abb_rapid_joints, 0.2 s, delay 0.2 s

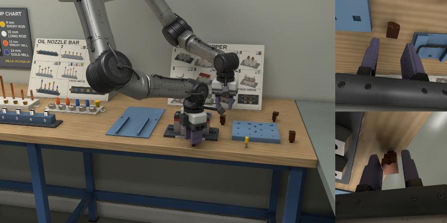R joints 18 27 -59 86 30 -75 14, 375 -155 33, 0 0 -100, 58 -81 0, 33. L joints 31 13 -59 72 33 -81 -51, 471 70 80, 0 0 -100, -99 14 0, 38. Torso joints 603. Base. Camera 500 -1310 573, -17 92 -36, 98 18 0
T_ROB_R: MoveAbsJ [18.2,26.7,-59.0,86.3,30.3,-75.0,13.9], vmax, fine, tool0;
T_ROB_R: g_MoveTo 33.4;
T_ROB_L: MoveAbsJ [30.7,13.0,-58.7,72.5,32.9,-80.9,-50.9], vmax, fine, tool0;
T_ROB_L: g_MoveTo 37.7;
Set_torso [603.0];
Set_base [0.0,0.0,0.0];

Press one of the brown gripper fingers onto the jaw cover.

T_ROB_R: g_MoveTo 0.0;
Set_base [-0.2,0.0,0.0];
